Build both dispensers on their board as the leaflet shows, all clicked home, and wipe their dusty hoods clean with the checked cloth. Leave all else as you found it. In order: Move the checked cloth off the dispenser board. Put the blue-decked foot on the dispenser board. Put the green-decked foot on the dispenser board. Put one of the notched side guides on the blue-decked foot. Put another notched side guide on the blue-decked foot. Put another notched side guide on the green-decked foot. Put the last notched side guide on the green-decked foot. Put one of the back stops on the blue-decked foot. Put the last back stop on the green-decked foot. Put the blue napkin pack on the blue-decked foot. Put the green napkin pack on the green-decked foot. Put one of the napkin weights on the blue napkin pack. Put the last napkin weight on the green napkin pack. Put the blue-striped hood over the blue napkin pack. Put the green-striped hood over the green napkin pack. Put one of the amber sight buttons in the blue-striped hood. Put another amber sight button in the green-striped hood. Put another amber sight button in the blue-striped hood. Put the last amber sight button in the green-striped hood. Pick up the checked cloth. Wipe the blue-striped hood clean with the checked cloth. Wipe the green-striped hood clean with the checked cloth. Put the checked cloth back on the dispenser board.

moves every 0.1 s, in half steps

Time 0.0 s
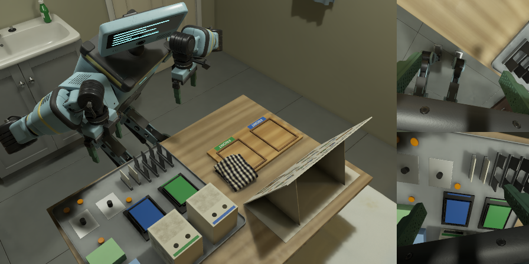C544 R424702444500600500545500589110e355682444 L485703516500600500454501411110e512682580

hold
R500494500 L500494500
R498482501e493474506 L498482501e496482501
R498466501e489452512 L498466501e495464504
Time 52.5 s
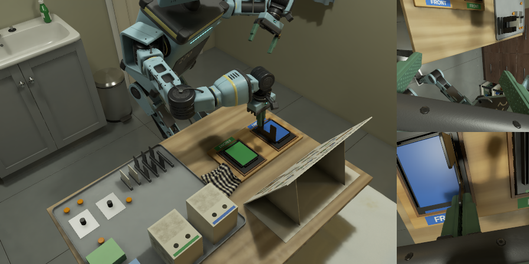C544 R559739509505600494423500436003e484688485 L563693580457568441425437482110e598694679

R502504499506500507500
R502502499508500506500
R502502499507500504500
R501506498505500503500
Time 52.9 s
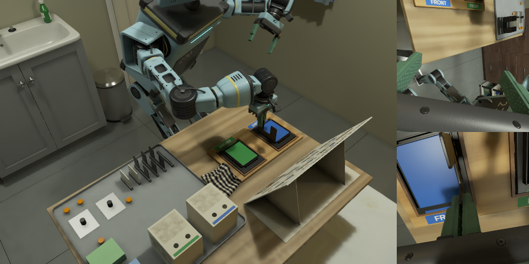C544 R559740509501600499423500436002e485689486 L563693580457568441425437482110e598694679

R501510498
R501510498
R502508499
hold
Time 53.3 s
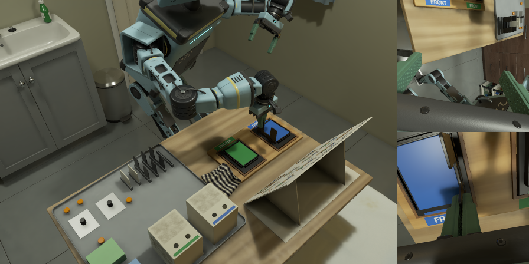C544 R559741509500600500423500436002e486689486 L563693581457568441425437482110e598694679

hold
R502506499500500500520
hold
hold
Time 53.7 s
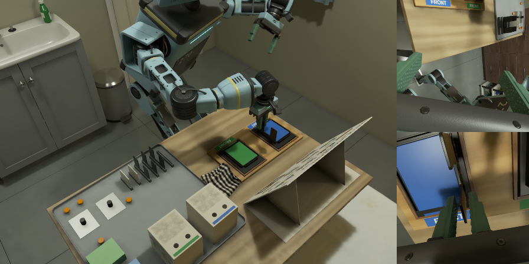C544 R560742509500600500423500436023e486690486 L563693581457568441425437482110e598694679

hold
hold
hold
hold
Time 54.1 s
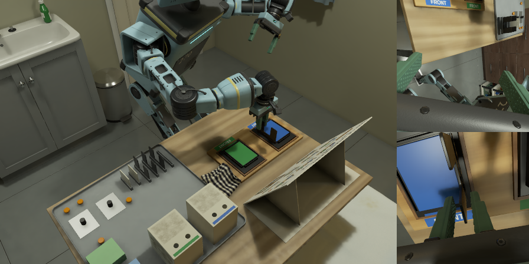C544 R560742509500600500423500436022e486690486 L563693581457568441425437482110e598694679

R500480500
R498458499
R491436498
R481426497
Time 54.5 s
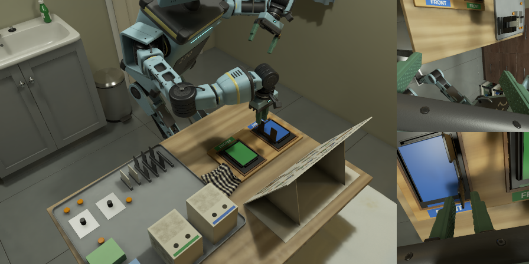C544 R558732508500600500423500436022e485686486 L563693581457568441425437482110e598694679

R456438490
R428464481501498502500
R401486472e409492464
R381500469e386496464
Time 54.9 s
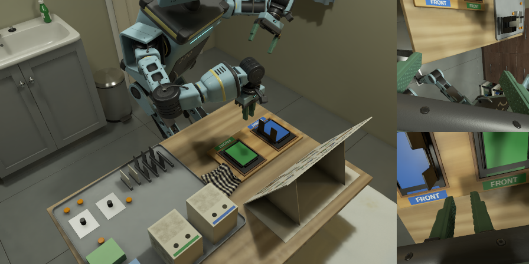C544 R542725503500600500423500436022e473682480 L563693580457568441425437482110e598694679

R370506468
R368508467
R370508466501498502500
R370508466
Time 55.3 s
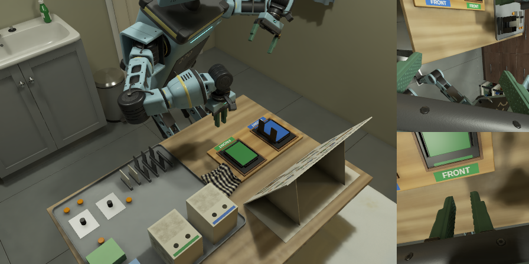C544 R514726496500600500424500435022e444683475 L563693580457568441425437482110e598694679

R368508467
R367508465500498500500
R369508464
R370508466
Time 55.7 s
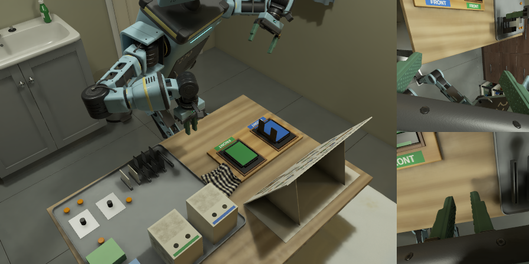C544 R486728489500600499425500434022e413681482 L563693580457568441425437482110e598694679

R370506466
R372506468501498502500e380488582
R379508470
R392510472
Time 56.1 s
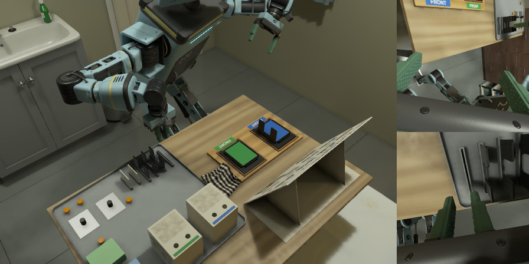C544 R459730482500600500425500434022e387679499 L563693581457568441425437482110e598695679

R417510478
R448508486
R477506494
R493502498
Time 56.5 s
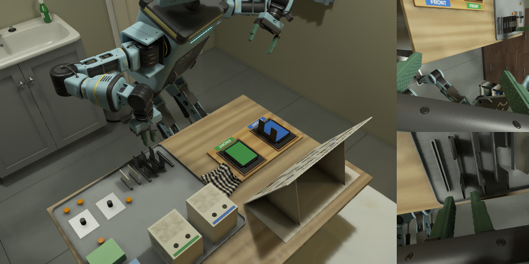C544 R450731480500600500425500434022e379677509 L563693581457568441425437482110e598694679

hold
R500500500
R500502500
R500512500
R501524502
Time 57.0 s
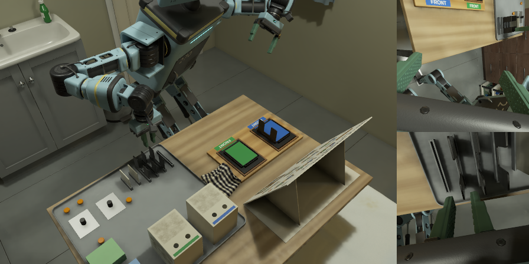C544 R450733480499600500425500434022e379677509 L563693581457568441425437482110e598694679

R501536502
R498544501e500504500
R500546500e499506498
R500544500
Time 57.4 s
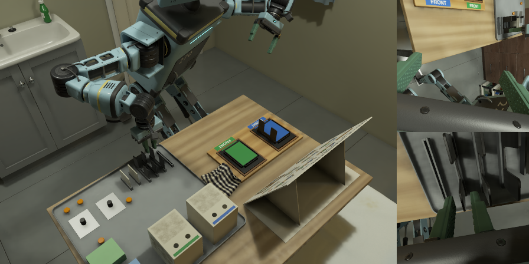C544 R450742480500600500425500434022e379677508 L563693580457568441425437482110e598695679

R500532500
R500522500
R500510500
hold
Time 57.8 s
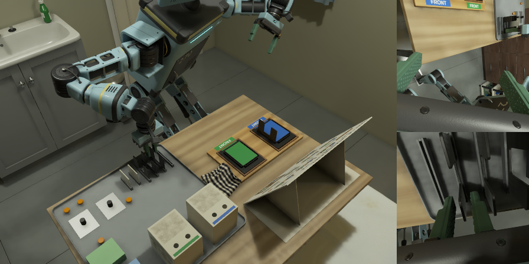C544 R450746480500600500425500434022e379677508 L563693581457568441425437482110e598694679

hold
R500500500502500499478
hold
hold
hold
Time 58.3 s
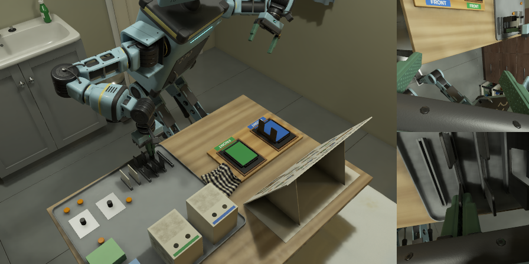C544 R450746480500600501425500434003e379677508 L563693581457568441425437482110e598694679

hold
hold
R502478501
R507454502
R521440507
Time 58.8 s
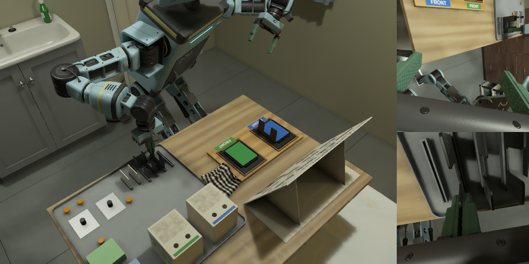C544 R450742480500600500425500434003e379677508 L563693580457568441425437482110e598694679

R544436515
R579448523500500500500
R611462533
R627472539498500499500
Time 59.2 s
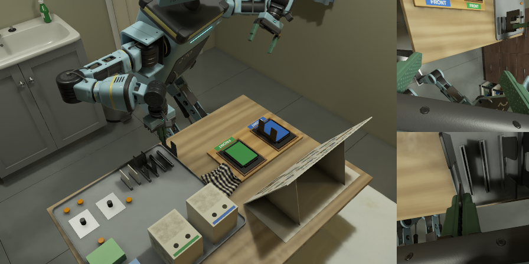C544 R462731484500600500425500434002e390678497 L563693581457568441425437482110e598694679

R634476541
R634476541499502498500
R634476541499502498500e644508434
R634476541
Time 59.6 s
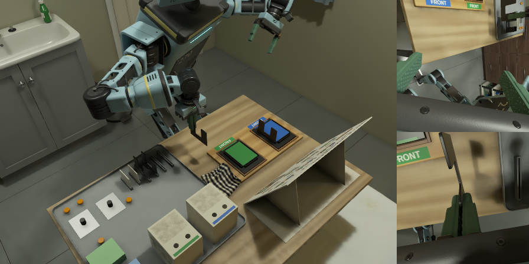C544 R494725493501600499424500435002e419681480 L563693580457568441425437482110e598694679

R632474540498500499500
R632476541499502496500
R632476540499502496500
R634476541e647484512
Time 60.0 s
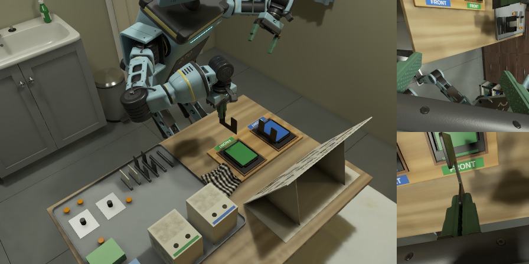C544 R522720502502600498424500435002e451681476 L563693580457568441425437482110e598694679

R632478540498500499500e636476524
R634480541497500497500e631482536
R634486541e630488548
R631508538497502497500e615496555
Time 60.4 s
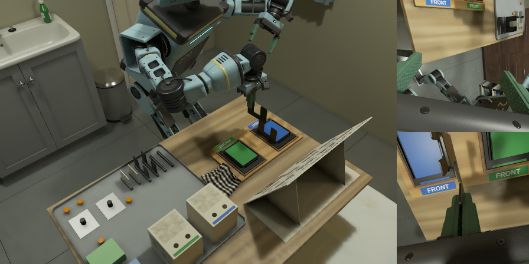C544 R551716511502600497424500436002e480677483 L563693581457568441425437482110e599695679

R622528534
R606556530
R586574524
R558570513497500497500
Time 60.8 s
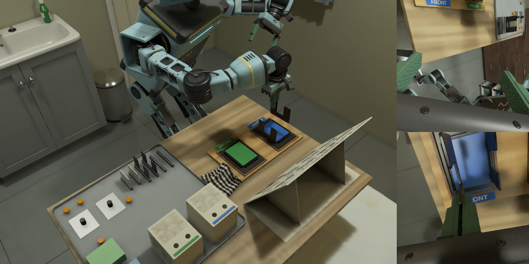C544 R574726518502600496423499436002e500680496 L563693581457568441425437482110e598694679

R531548506
R513526501
R504510499
hold
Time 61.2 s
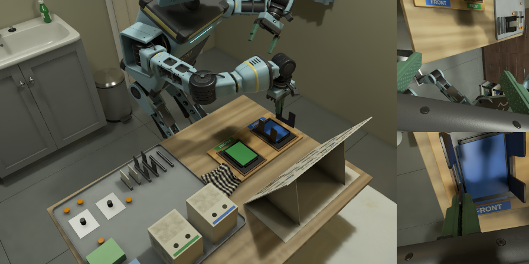C544 R578733519504600495423500436002e503683499 L563693580457568441425437482110e598694679

hold
hold
hold
R498514499 Le503508497
R498526499500498500500
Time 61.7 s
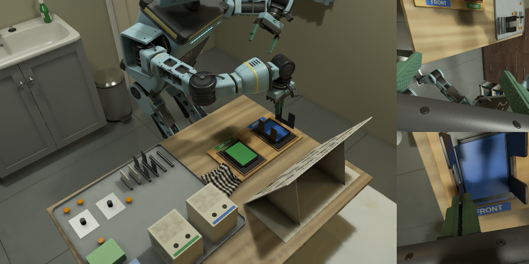C544 R578735519504600495423500436002e503684498 L563693581457568441425437482110e599695679

R498528499
R499518498
R498516501
R501510502
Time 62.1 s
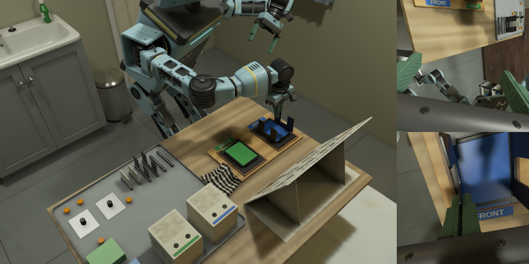C544 R578738519504600495423500436002e502687498 L563693580457568441425437482110e599695678

R500508506
R497508511
R496508514
R496508516
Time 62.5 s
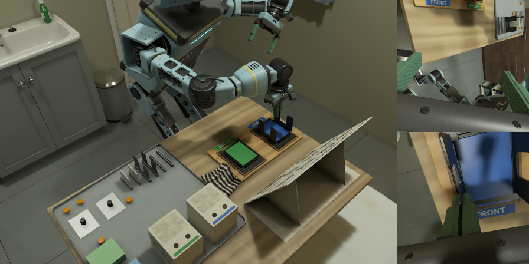C544 R577739521504600495423500436002e502687498 L563693581457568441425437482110e599695678

R498506513
R497500511
R496500509
R494500508502500499500
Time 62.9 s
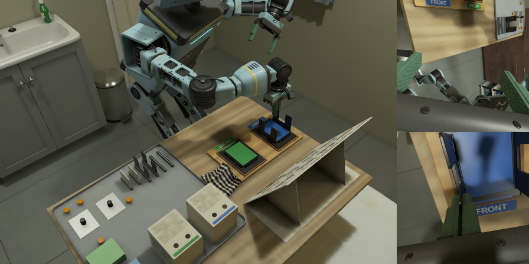C544 R576739523504600495423500436002e502688498 L563693580457568441425437482110e599695678

R495502504
R496504499
R496504499503500503500
R498504499506500507500
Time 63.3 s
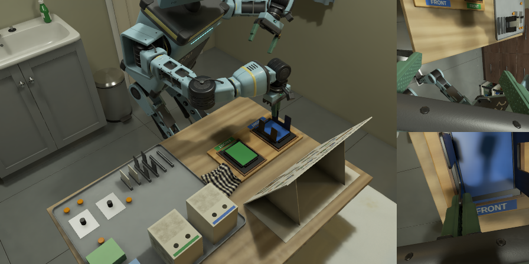C544 R576740523504600497423501436002e502688497 L563693581457568441425437482110e599695678

R499504498509500508500
R499504498509500508500
R498506499
R498510499
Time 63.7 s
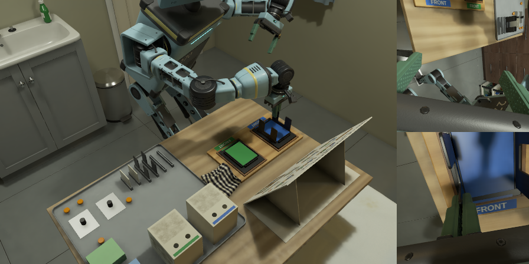C544 R576740523500600501423501436002e503689498 L563693580457568441425437482110e599695678

R498512499
R499510498
R499508498
hold
hold
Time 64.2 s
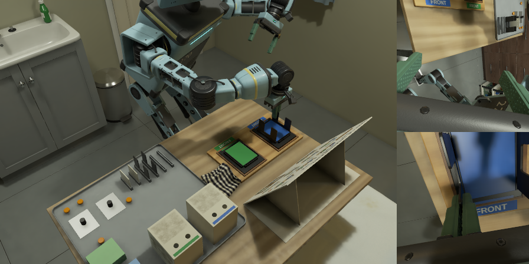C544 R576742522500600501423501436002e503689498 L563693581457568441425437482110e599695678

R499508498501500502520
hold
hold
hold
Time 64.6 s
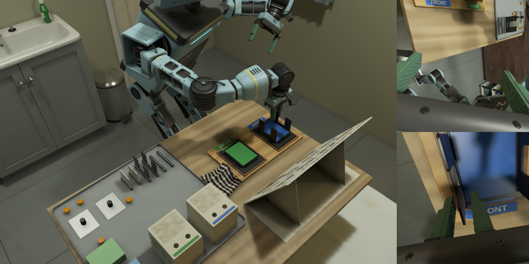C544 R576743522499600501423500436022e503690499 L563693580457568441425437482110e599695678

hold
hold
hold
R500480500
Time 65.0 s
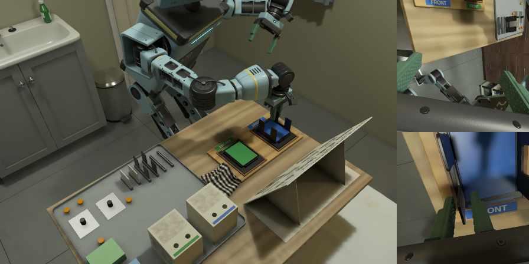C544 R576743522499600501423500436022e503690499 L563693581457568441425437482110e599695678

R498458501
R493434498
R482424495
R458438485
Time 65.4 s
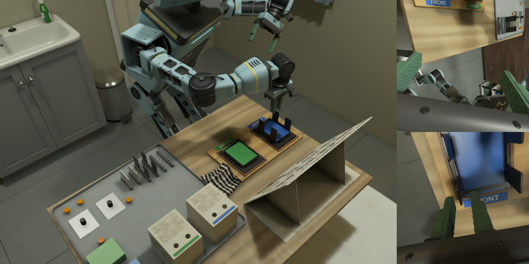C544 R574730522499600501423500436022e502684497 L563693581457568441425437482110e599695678

R433462475
R405484465
R384494458500498500500
R375502454
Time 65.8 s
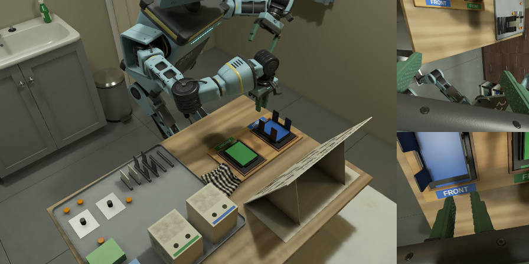C544 R555725515500600501424500436022e485683485 L563693580457568441425437482110e599695678

R373502455
R375504454
R372506453e369500471
R370508454e362498481
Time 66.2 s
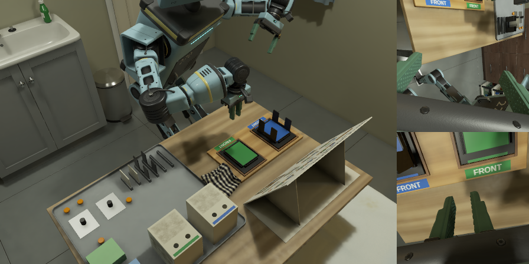C544 R529725505500600500424500435022e458684476 L563693581457568441425437482110e599695678

R371508456501498502500e357498493
R373508455e354498506
R375506454
R374506452
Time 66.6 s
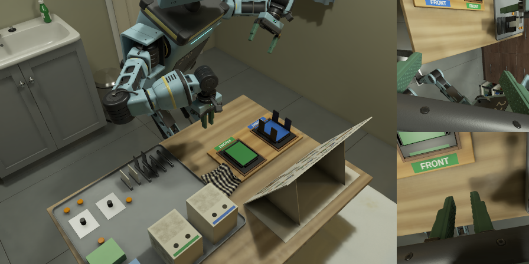C544 R502727495500600500424500435022e427683477 L563693581457568441425437482110e599695678

R372508453501498502500
R372506453
R373506455
R375506454e386484580
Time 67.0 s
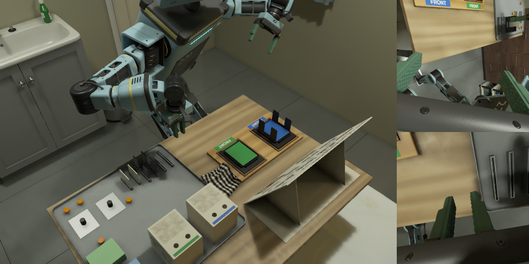C544 R475728485500600501425500434022e398680490 L563693581457568441425437482110e599695678

R373508455e398488587
R382508459e416488584
R396508463500498500500e439492571
R423508470
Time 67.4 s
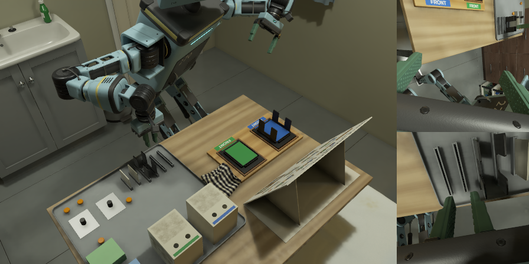C544 R450730476500600501425500434022e380678507 L563693581457568441425437482110e599695678

R451510483
R475508493
hold
hold
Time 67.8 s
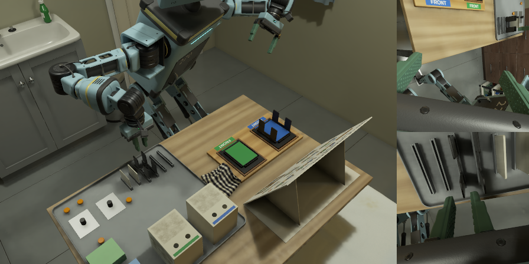C544 R443731474500600501425500433022e376677512 L563693581457568441425437482110e599695678

hold
R500510500
R500524500
R500538500
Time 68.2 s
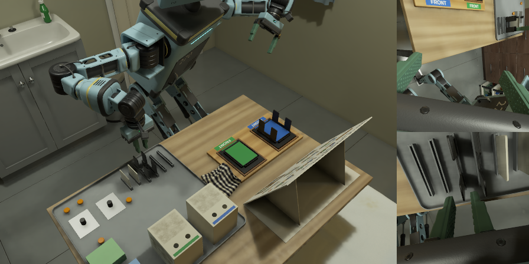C544 R443734474500600501425500433022e376677512 L563693581457568441425437482110e599695678

R501544502498502501500
R501546502
R500544500e505506495
R500534500
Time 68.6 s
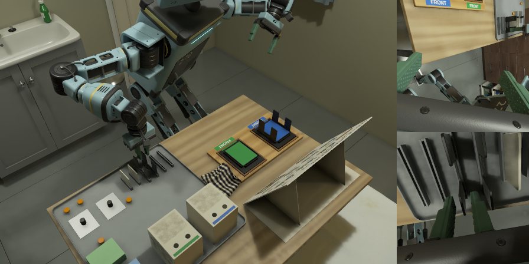C544 R443744474499600500425500434022e377677511 L563693581457568441425437482110e599695678

R500520500
R500510500
hold
hold
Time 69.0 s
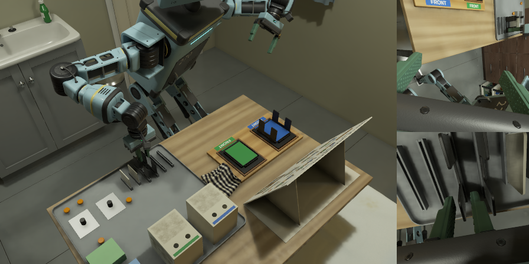C544 R443746474499600500425500434022e377677511 L563693581457568441425437482110e599695678

R500500500500500500478
hold
hold
hold
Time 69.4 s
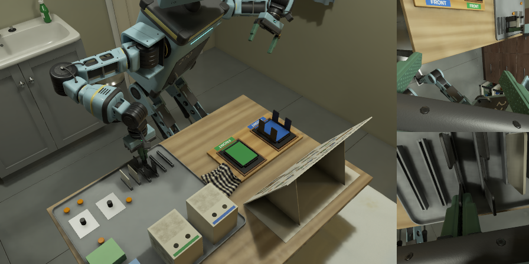C544 R443746474500600500425500434003e377677511 L563693581457568441425437482110e599695678

hold
hold
R502478499
R506456500
R523442502
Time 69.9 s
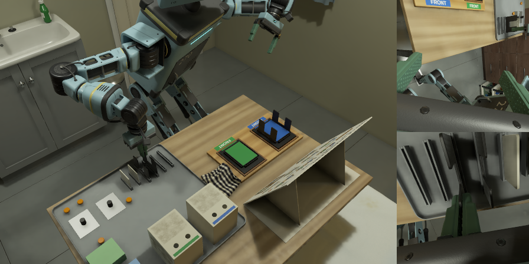C544 R444740474499600500425500434003e377677511 L563693580457568441425437482110e599695678

R548442501
R584458501500500500500
R616476500499500498500
R634490502498502499500
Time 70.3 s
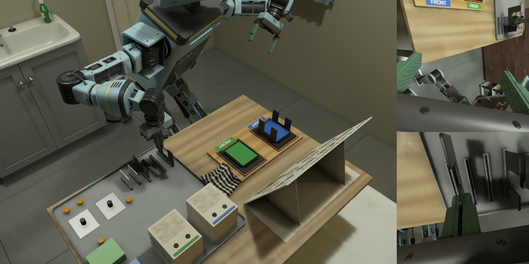C544 R464732474500600499425500434002e387678499 L563693580457568441425437482110e599695678

R642492501497502497500
R642492501497502497500
R642492503497502497500e628516430
R642492503497502497500
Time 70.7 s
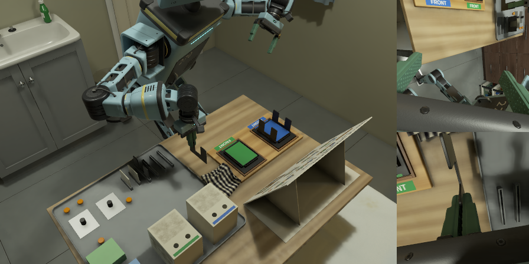C544 R494731475501600498423499436002e413683482 L563693580457568441425437482110e599695678

R642492501495500497500
R632500502497500497500
R619504502497502497500
R590512502
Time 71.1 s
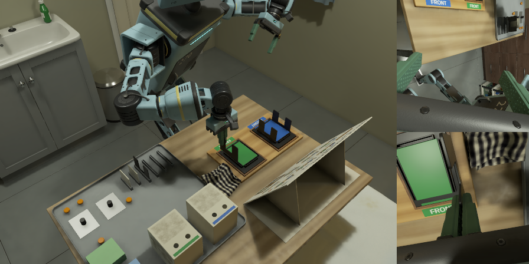C544 R518730475503600496423499436002e440685475 L563693580457568441425437482110e599695678

R556518501
R525514499
hold
hold
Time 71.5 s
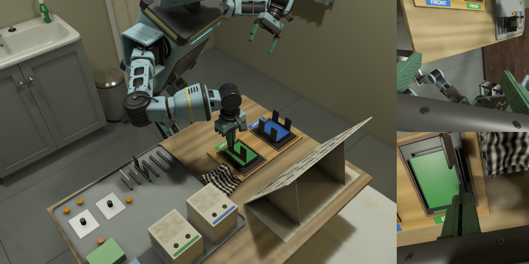C544 R526733475503600495423500436002e448686475 L563693580457568441425437482110e599695678

hold
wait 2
R500512500498500499500
R500522500
R500524500
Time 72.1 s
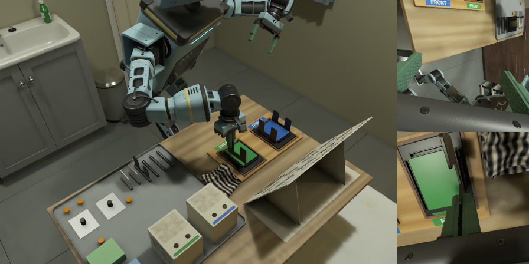C544 R526735476504600494423500436002e447687475 L563693581457568441425437482110e599695678

R499520498
R498516501
R497512503
R495506504
